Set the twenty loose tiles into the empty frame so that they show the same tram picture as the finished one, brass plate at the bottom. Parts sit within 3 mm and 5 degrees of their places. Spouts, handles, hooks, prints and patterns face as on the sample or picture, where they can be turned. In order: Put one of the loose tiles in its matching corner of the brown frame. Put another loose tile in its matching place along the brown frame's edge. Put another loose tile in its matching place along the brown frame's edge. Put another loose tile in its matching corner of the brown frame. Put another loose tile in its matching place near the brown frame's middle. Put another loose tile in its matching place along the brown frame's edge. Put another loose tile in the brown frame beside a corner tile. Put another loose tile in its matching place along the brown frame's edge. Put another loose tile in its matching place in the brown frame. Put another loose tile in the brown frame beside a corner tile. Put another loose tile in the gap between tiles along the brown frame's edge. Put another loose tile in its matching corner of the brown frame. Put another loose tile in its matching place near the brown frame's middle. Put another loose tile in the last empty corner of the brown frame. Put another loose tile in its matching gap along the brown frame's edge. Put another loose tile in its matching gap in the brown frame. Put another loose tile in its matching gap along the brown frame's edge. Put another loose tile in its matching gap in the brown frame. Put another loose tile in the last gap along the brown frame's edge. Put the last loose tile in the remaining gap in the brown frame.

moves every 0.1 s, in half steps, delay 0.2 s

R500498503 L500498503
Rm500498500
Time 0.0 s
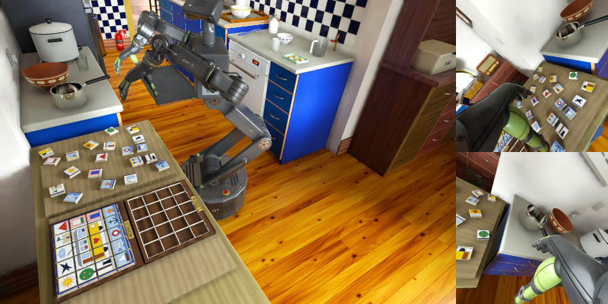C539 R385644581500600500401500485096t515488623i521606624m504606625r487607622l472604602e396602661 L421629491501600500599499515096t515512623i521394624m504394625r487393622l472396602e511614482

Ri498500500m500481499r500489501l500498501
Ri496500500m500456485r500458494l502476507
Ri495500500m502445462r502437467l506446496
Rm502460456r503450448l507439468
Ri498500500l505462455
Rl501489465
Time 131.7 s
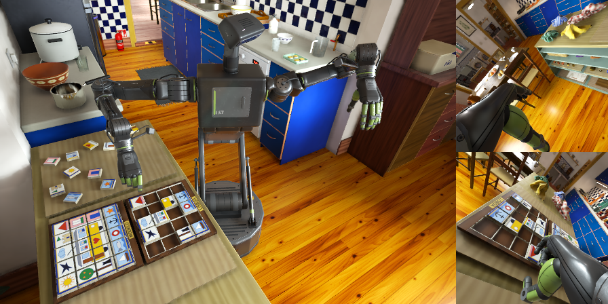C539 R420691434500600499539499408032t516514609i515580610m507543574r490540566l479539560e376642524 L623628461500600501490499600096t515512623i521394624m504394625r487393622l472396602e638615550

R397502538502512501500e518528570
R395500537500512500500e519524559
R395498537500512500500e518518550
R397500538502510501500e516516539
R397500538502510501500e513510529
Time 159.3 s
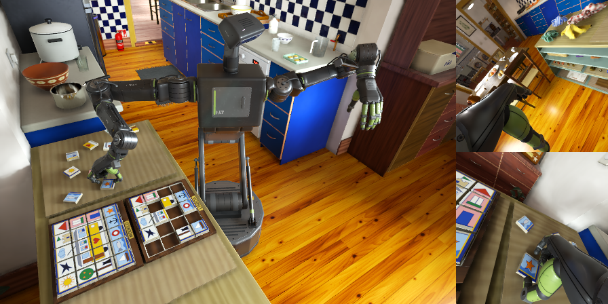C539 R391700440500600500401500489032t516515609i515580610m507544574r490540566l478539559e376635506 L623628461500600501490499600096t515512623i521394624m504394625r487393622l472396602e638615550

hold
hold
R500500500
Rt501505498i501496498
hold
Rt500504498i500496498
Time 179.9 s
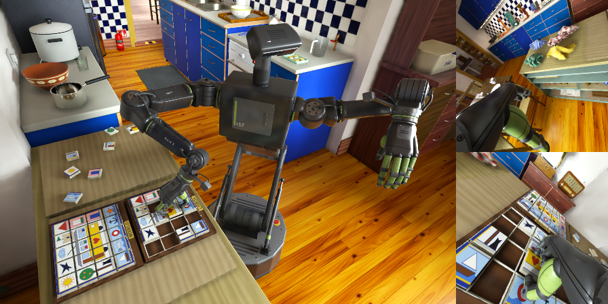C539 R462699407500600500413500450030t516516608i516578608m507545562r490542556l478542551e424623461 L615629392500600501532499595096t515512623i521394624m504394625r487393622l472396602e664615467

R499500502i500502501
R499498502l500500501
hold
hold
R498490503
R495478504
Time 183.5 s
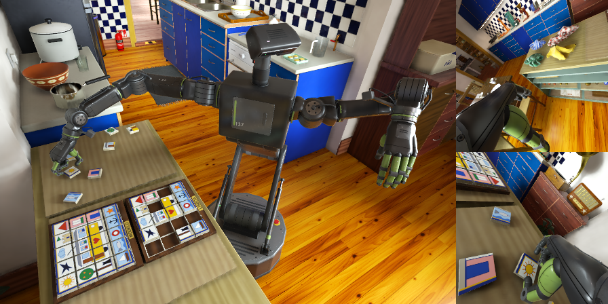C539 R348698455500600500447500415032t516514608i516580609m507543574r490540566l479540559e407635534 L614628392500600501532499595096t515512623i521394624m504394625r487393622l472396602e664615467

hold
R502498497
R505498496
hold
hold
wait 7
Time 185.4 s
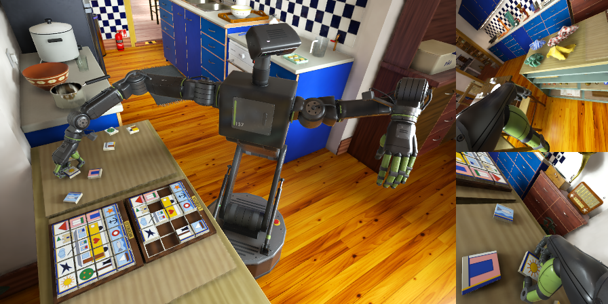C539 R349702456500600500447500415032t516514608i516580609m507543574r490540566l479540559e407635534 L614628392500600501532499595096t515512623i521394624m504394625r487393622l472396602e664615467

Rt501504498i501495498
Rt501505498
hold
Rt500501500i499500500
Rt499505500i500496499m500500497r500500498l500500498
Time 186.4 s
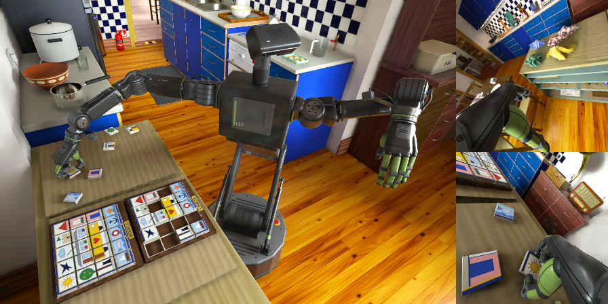C539 R349702456500600500447500415026t516518607i516576608m507543571r490540562l479540556e407635533 L614628392500600501532499595096t515512623i521394624m504394625r487393622l472396602e664615467

Rm500500497r500500497l500500498
R500496500m500500497l500500498
R500488500m500500497r500501497l500501498
R502478497
R517464487500502500500m500501498l500501498
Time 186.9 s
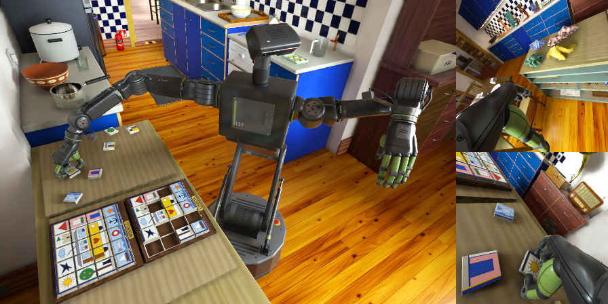C539 R349701456500600500447500415026t516519607i516576608m507543566r490540558l479540553e407635534 L614628392500600501532499595096t515512623i521394624m504394625r487393622l472396602e664615467

R535454473500504500500
R556456454500508500500m500501498r499501499
R575466439500510500500
R584478430500512500500
R587490430501512498500r500502499
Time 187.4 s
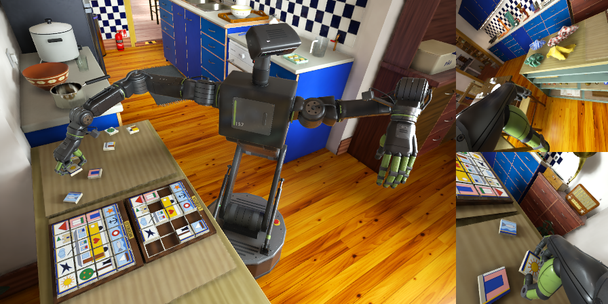C539 R360692447499600499442499418026t516519607i516576608m507545563r490541556l478541551e407635535 L614628392500600501532499595096t515512623i521394624m504394625r487393622l472396602e664615467

R588496428501512498500
R588498428500512500500
R587498430500512500500
R587498430500512500500
R587498430500512500500e498472419
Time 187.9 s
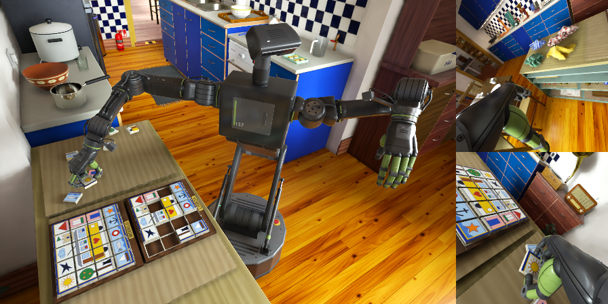C539 R383691428499600500434499425026t516519607i516576608m507545563r490543556l478541551e405631523 L614629392500600501532499595096t515512623i521394624m504394625r487393622l472396602e664615467

R588498428498512499500
R587496430498512499500
R587500430501514498500
R587498430500514500500
R587498430500512500500e530480398
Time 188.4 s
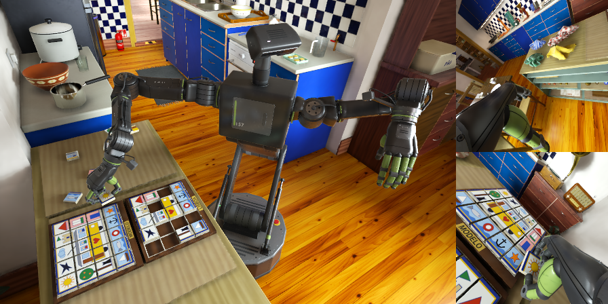C539 R406691409500600500426500433026t516519607i516576608m507545563r490543556l478541551e406625499 L614629392500600501532499595096t515512623i521394624m504394625r487393622l472396602e664615467

R585498431500512500500e540482395
R585498431500512500500e546488400
R587500433500512500500e554500400
R585500431500512500500e561502404
R585502431498510499500e568506408
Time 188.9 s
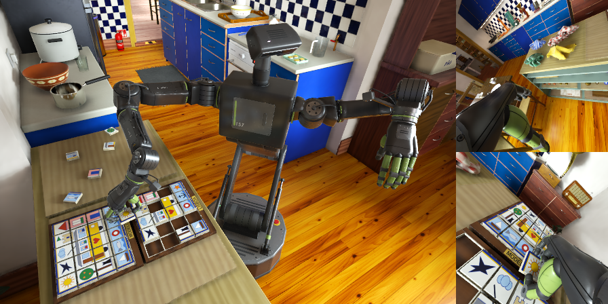C539 R430691390499600500419500442026t516519607i516576608m507545563r490543556l478541551e417622472 L615629392500600501532499595096t515512623i521394624m504394625r487393622l472396602e664615467

R583506435497510500500e575506416
R573512445500510500500 Le499498502
R556512457500508500500
R533512472
R517514487498502499500
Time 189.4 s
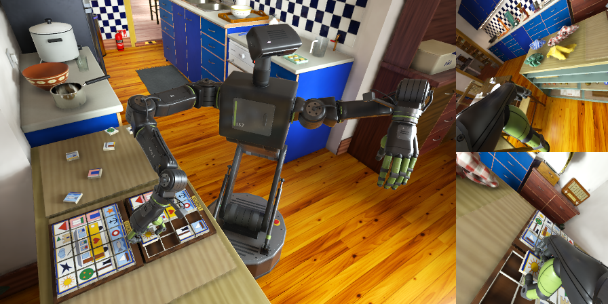C539 R450694373500600500413500450026t516519607i516576608m507545563r490543556l478541551e434624451 L615629391500600501532499595096t515512623i521394624m504394625r487393622l472396602e664615467

R505506496
hold
R499498502499500502500
hold
hold
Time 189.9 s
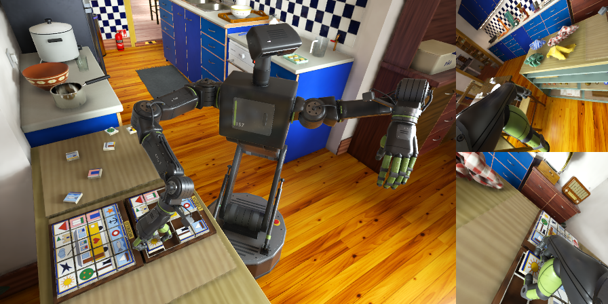C539 R453696371500600500413500451026t516519607i516576608m507545563r490543556l478541551e437626449 L615629392500600501532499595096t515512623i521394624m504394625r487393622l472396602e664615467

hold
hold
R496496505
R496496505
hold
R498498503
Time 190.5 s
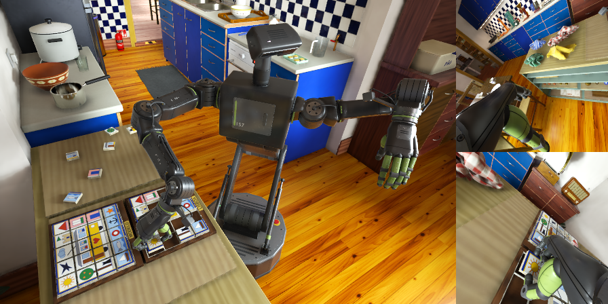C539 R452696371499600500413499451026t516519607i516576608m507545563r490543556l478541551e437626449 L615629392500600501532499595096t515512623i521394624m504394625r487393622l472396602e664615467

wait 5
R500504500
R501510498
R500514500
R499512502
R499510502
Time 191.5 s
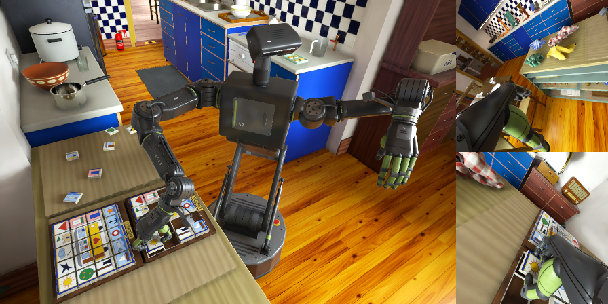C539 R452697371499600500413499451026t516519607i516576608m507545563r490543556l478541551e437627448 L615629392500600501532499595096t515512623i521394624m504394625r487393622l472396602e664615467

R499510502t500509497i501491497
Rt500503499i500497499
Rt500499500i500501500
Rt500496502i500503501
Ri499503502
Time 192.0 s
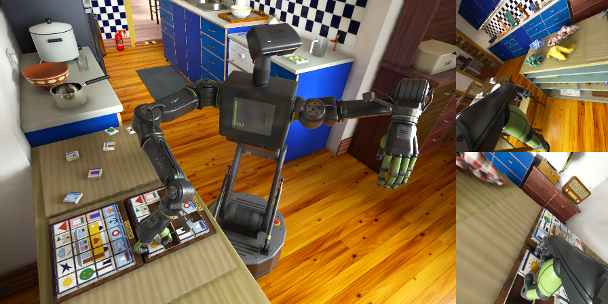C539 R452700371499600500413499451027t516519607i516577608m507545563r490543556l478541551e437629448 L615629392500600501532499595096t515512623i521394624m504394625r487393622l472396602e664615467

Rt499497502
Ri500501501m500499502r500499502l500499502
Rm500499506r500498504
hold
Rl500500502
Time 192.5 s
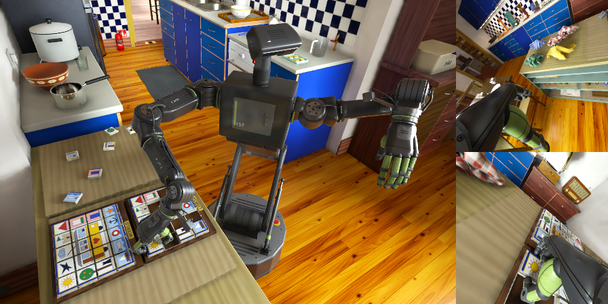C539 R452700371499600500413499451033t515514609i516580610m507544565r490542558l478541553e437629448 L615629392500600501532499595096t515512623i521394624m504394625r487393622l472396602e664615467

Rr500500502
hold
Rl501500501e493526502
Re486546505
R498500503m500500503r500500502l501499502e488560509
Rt500500499m500500504l501498503e494562508
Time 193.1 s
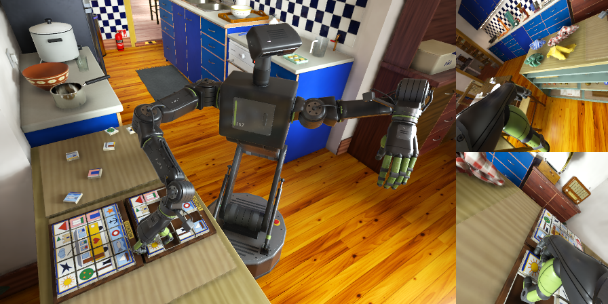C539 R453700371499600500413499451033t515514610i516580610m507544569r490541561l478540555e436633449 L615629392500600501532499595096t515512623i521394624m504394625r487393622l472396602e664615467

Rr500500502e498562509
R499500502500500500500r500500502l500500502e502556507
Rm500500501r500500502e507560508
Rm500500501l500500501e511556506
Rr500499501l500500501e515556506
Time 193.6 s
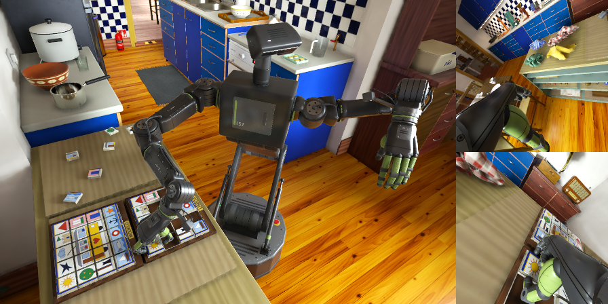C539 R452700371500600500413499451032t515514609i516580610m507544572r490541564l479539558e436649451 L615629392500600501532499595096t515512623i521394624m504394625r487393622l472396602e664615467

R500500503e521560505
Re524556505
Ri499500500e526552505
Re532550504
R502500501500498500500e538550503
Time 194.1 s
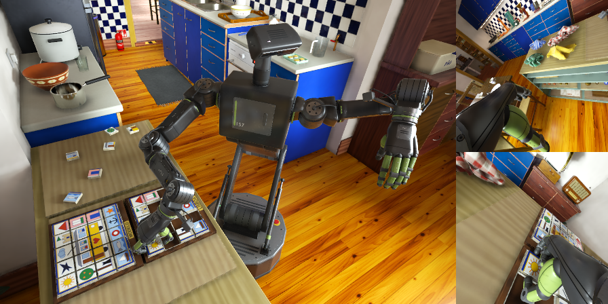C539 R452700371500600499413499451032t515514609i516580610m507544573r490540565l478539559e441664453 L615629392500600501532499595096t515512623i521394624m504394625r487393622l472396602e664615467

Re540546502
Re543544502
Re547540500
Re550536500
R502494501e537522497
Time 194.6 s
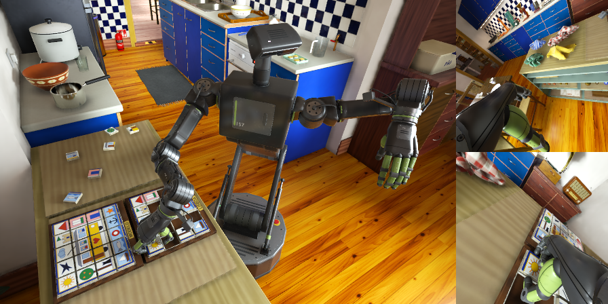C539 R452700371500600499413500451032t515514609i515580610m507544573r490540565l478539559e451676453 L615629392500600501532499595096t515512623i521394624m504394625r487393622l472396602e664615467

R500484503
R491472508500506500500
R479464519500516500500m500500501r500500501
R467466531500526500500
R460472540499534502500
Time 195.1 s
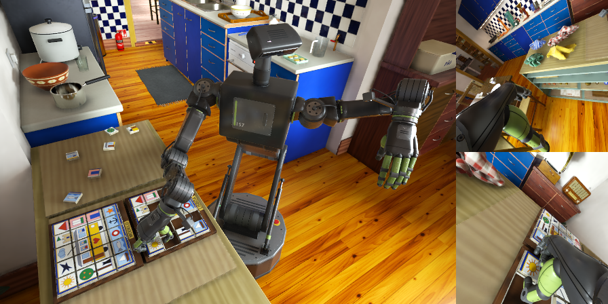C539 R451696372500600500411500454033t515514609i515580610m507544573r490540565l478539559e455678453 L615629392500600501532499595096t515512623i521394624m504394625r487393622l472396602e664615467

R456478542499536502500e522516501
R456486542500536500500e570534497
R458494546500538500500e588534495
R456498550502538501500e572522496
R455500551502538501500e552512496
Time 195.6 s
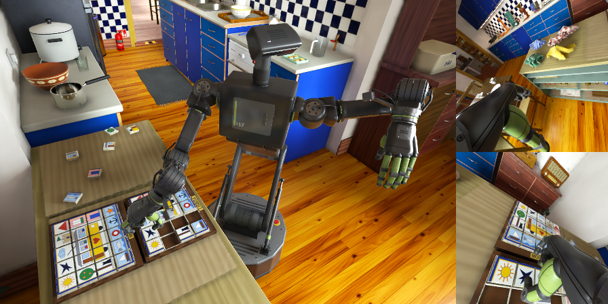C539 R440691383500600499401500483033t515514609i515580610m507544574r490540566l479539559e465683453 L615629392500600501532499595096t515512623i521394624m504394625r487393622l472396602e664615467

R452500552502538501500e540506497
R454500553502538501500e531502495
R454498553500538500500e524498495
R455498554499540502500e519496494
R454498556500540503500e512494494
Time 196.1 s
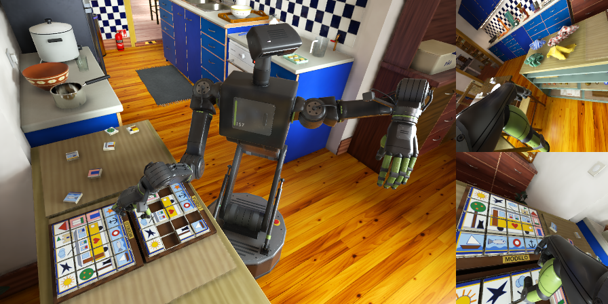C539 R428691396500600500402500519033t515514609i515580610m507544574r490540566l479539559e474684452 L615629392500600501532499595096t515512623i521394624m504394625r487393622l472396602e664615467

R454498556502538501500e508494493
R453498557500538500500e503492492
R453498560500538500500e499490494
R453498560500538500500e495490494
R454498563500538500500e490490493
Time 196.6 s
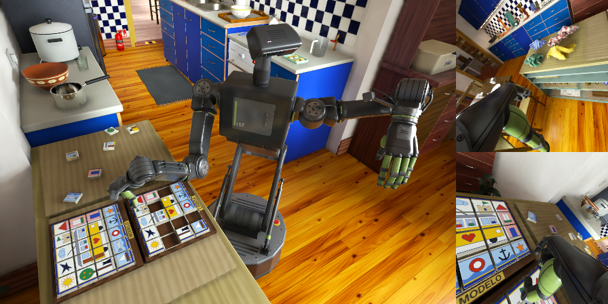C539 R416691411500600499415500553033t515514609i515580610m507544574r490540566l479539559e476683450 L615629392500600501532499595096t515512623i521394624m504394625r487393622l472396602e664615467

R454498566502538501500e486490495
R454496566502538501500e482488494
R453498567500538500500e479488495
R455500571500538500500e475490497
R454498573500538500500e471488499
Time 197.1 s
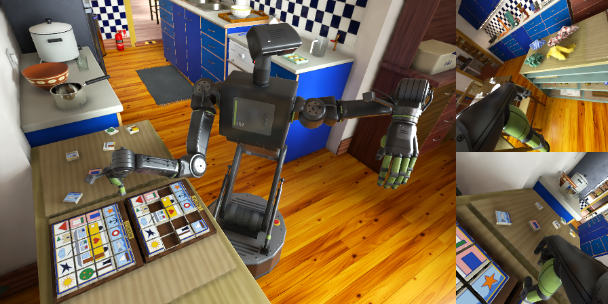C539 R404691428500600500439500579033t515514609i515580610m507544574r490540566l479539559e472680448 L615629392500600501532499595096t515512623i521394624m504394625r487393622l472396602e664615467

R454498576500540500500e466488499
R456500577500540500500e462488502
R455500581500538500500e459490505
R454498583500538500500e460480500
R453498587500538500500e463466493
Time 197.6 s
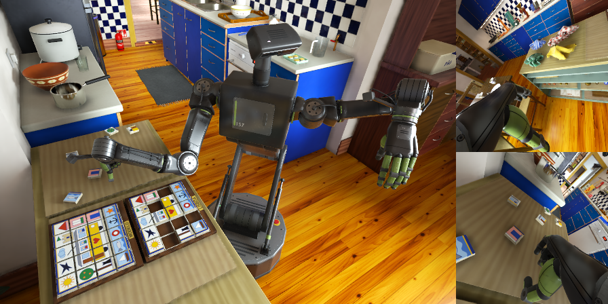C539 R393691448500600500471500596033t515514609i515580610m507544574r490540566l479539559e462676449 L615629392500600501532499595096t515512623i521394624m504394625r487393622l472396602e664615467

R456498590500538500500e464456488
R457498595502538501500e457452491
R456500600502538501500e446456502
R457500602500538500500e436458513
R458500604500538500500e429466525
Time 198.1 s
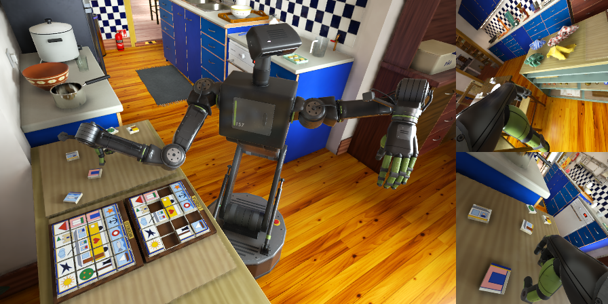C539 R381691472500600500506500600033t515514609i515580610m507544574r490540566l479539559e450665448 L615629392500600501532499595096t515512623i521394624m504394625r487393622l472396602e664615467

R462498606500536500500e430460528
R463498607500534500500e432452532
R466500607500530500500e430464545
R468502608502530501500e429484559
R469506609502528501500e432494569
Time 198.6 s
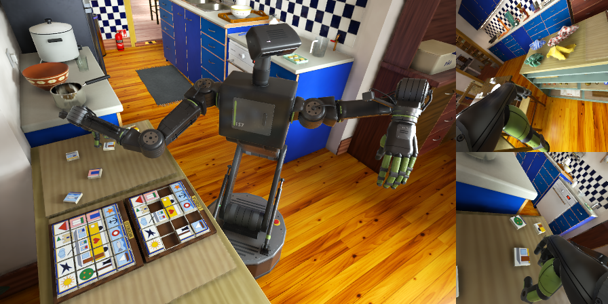C539 R371691500500600499538501592033t515514609i515580610m507544574r490540566l479539559e431655456 L614629392500600501532499595096t515512623i521394624m504394625r487393622l472396602e664615467

R470512607500526500500
R477518595500522500500
R483526577500518500500
R490526550500512503500
R495522526500506503500
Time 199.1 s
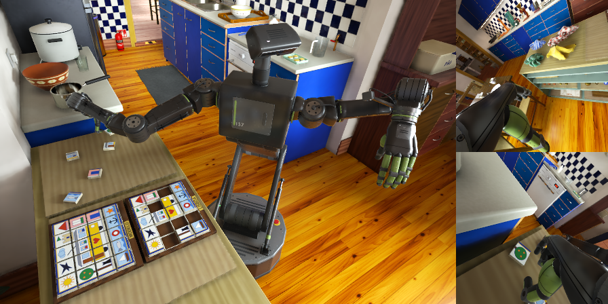C539 R364694528500600500559500581033t515514609i515580610m507544574r490540566l479539559e416654475 L614628392500600501532499595096t515512623i521394624m504394625r487393622l472396602e664615467

R498512509
R500504500
hold
hold
hold
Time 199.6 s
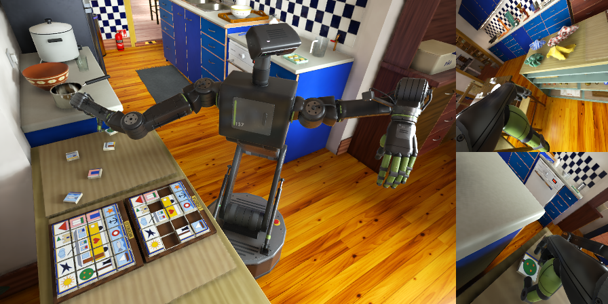C539 R363699533499600500562501578033t515514609i515580610m507544574r490540566l479539559e415656478 L614628392500600501532499595096t515512623i521394624m504394625r487393622l472396602e664615467

R500498500
hold
R501498498
R502498497
hold
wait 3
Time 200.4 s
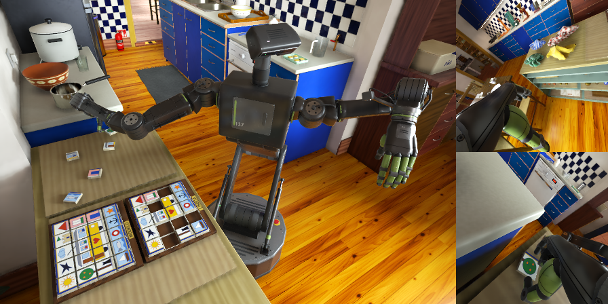C539 R363699533499600500562501578033t515514609i515580610m507544574r490540566l479539559e416656478 L614628392500600501532499595096t515512623i521394624m504394625r487393622l472396602e664615467

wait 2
R502504504
R504508505
R502512504500502500500
R500512503
R500514503
R502514501
R501508498
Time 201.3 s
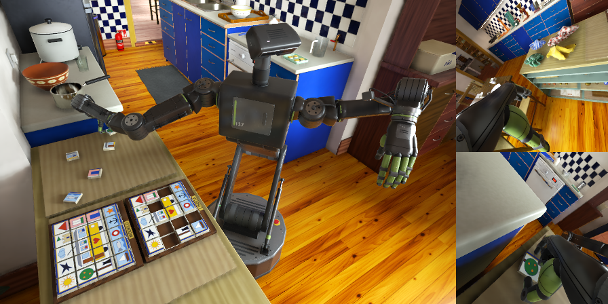C539 R364702534499600500563501578033t515514609i515580610m507544574r490540566l479539559e416657479 L614628392500600501532499595096t515512623i521394624m504394625r487393622l472396602e664615467

hold
hold
Rt501505498i501495498
hold
hold
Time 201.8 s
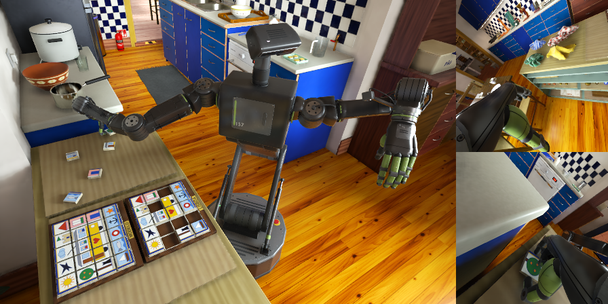C539 R364703534499600500563501578031t516515608i516579609m507544574r490540566l479539559e416658479 L614628392500600501532499595096t515512623i521394624m504394625r487393622l472396602e664615467

Rt499500500i500499500
Rt500505500i501495499m500500498r500500498l500500498
Rt500509499i501491498m500500497r500500497l501500497
Rt501511498i501490497m500500497r500500497
Rt502513496i502488495m500500497r500500497l501501497
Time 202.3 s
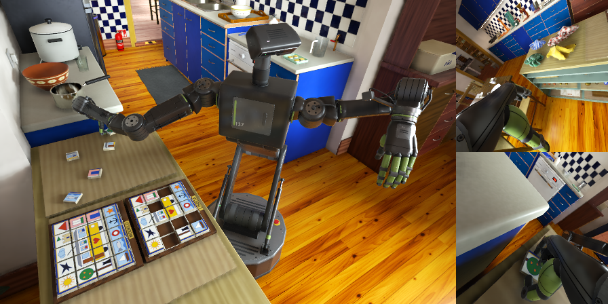C539 R364703534499600500563501578027t516518607i516576608m507544572r490540564l479539558e416658479 L614628392500600501532499595096t515512623i521394624m504394625r487393622l472396602e664615467

Rm500500497r500500497
Ri502488496m500500497r500500497l500500498
Rt500512497m500500497r500500497l500500498
R500494500
R500486500m500500497r500501497l500501498
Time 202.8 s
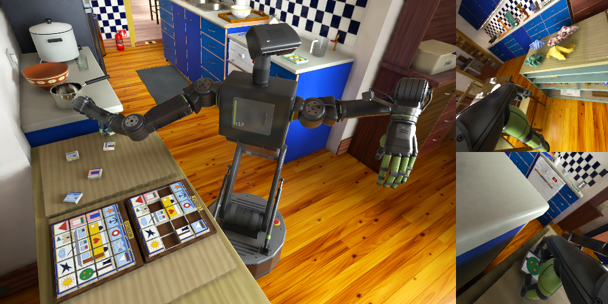C539 R364703534499600500563501578026t517518607i516576608m507544568r490540560l479540554e416658479 L614628392500600501532499595096t515512623i521394624m504394625r487393622l472396602e664615467

R500478500
R502470501m500500497l500501498
R502468501m500501498r499501499
R501470498
R501480498
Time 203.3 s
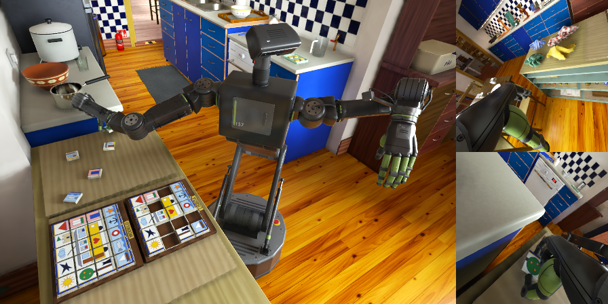C539 R364698534499600500563501578026t516518607i516576608m507544564r490541557l478541551e415656478 L614628392500600501532499595096t515512623i521394624m504394625r487393622l472396602e664615467

R500490500r500502499l500501500
hold
hold
hold
Re499480492
Re496458485
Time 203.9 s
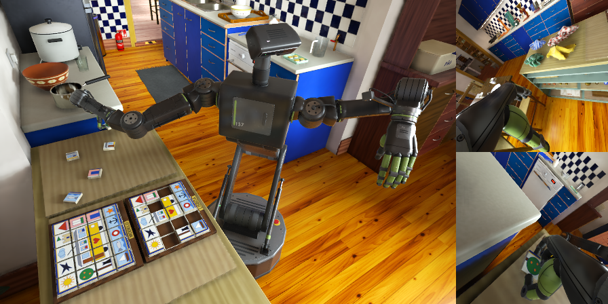C539 R364695534499600500563501578027t516518607i516576608m507545563r490543556l478542551e415655478 L614628392500600501532499595096t515512623i521394624m504394625r487393622l472396602e664615467

Re497446483
R503498500e493440490
Re496436492
Re493440500
R500500500e492444504
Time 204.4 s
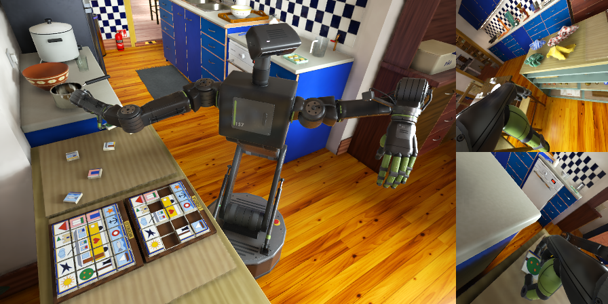C539 R364695534499600499563501578027t516518607i516576608m507545563r490543556l478542551e414641475 L614628392500600501532499595096t515512623i521394624m504394625r487393622l472396602e664615467

Re494442511
Re493442517
Re493450520
hold
hold
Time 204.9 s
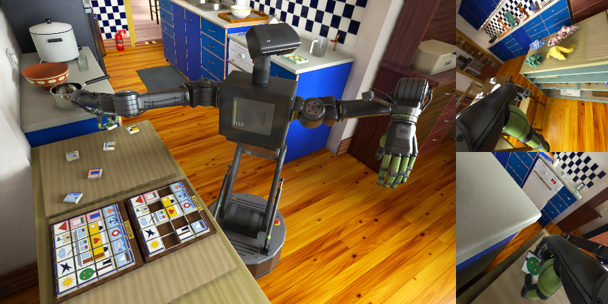C539 R364695534499600500563501578027t516518607i516576608m507545563r490543556l478542551e412626478 L614629392500600501532499595096t515512623i521394624m504394625r487393622l472396602e664616467

hold
hold
Re502510494
Re502534487
Re506550482
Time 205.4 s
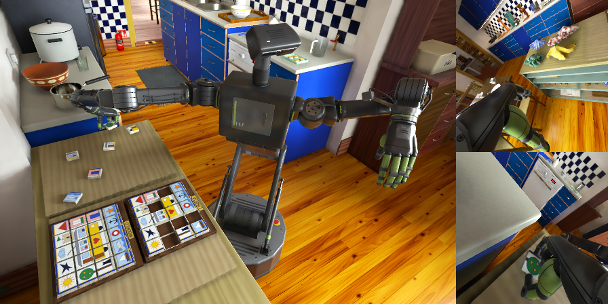C539 R364695534499600500563501578027t516518607i516576608m507545563r490543556l478542551e412626478 L614628392500600501532499595096t515512623i521394624m504394625r487393622l472396602e664616467

Re506558489
Re507558490
Re506568495
Re507568500
R501496498e505560506
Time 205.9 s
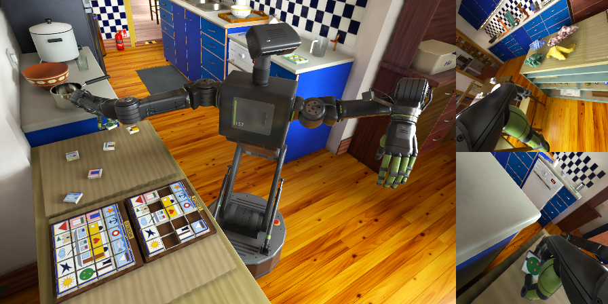C539 R364695534499600500563500578027t516518607i516576608m507545563r490543556l478542551e414640475 L614628392500600501532499595096t515512623i521394624m504394625r487393622l472396602e664616467

Re503556512
R500494500e503550517
R498486499500498500500e500524510
R497474490500496500500
R495460474500490500500
